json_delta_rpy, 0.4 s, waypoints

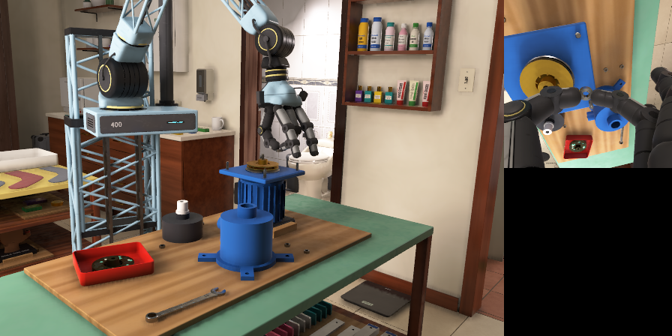R 696 236 1041, 13 2 -99, 99 8 13, 12, tips 0 -21 158, 30 95 176, 0 14 160, -30 98 175. Base. Camera 1687 -441 1240, -84 50 -21, 51 86 2

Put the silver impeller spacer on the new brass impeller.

{"arm": {"position": {"x": -59.8, "y": -15.0, "z": 4.4}, "rotation": {"roll": -0.2, "pitch": 0.4, "yaw": 12.3}, "grip": 0.00, "thumb": {"thumb_x": 0.0, "thumb_y": 3.2, "thumb_z": -1.6}, "index": {"index_x": 0.0, "index_y": 0.1, "index_z": -0.1}, "middle": {"middle_x": 0.0, "middle_y": -6.0, "middle_z": -3.2}, "ring": {"ring_x": 0.0, "ring_y": -4.3, "ring_z": 1.1}}}
